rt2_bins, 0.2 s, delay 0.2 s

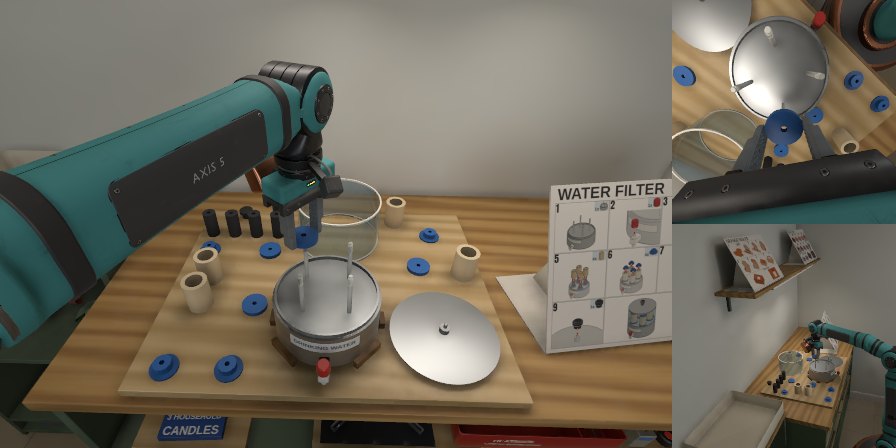R 525 -381 201, 0 0 -100, -57 82 0, 49. Camera 65 -326 573, 77 -19 -61, -23 -97 1

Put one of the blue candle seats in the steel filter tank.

0 128 127 124 128 128 128 165
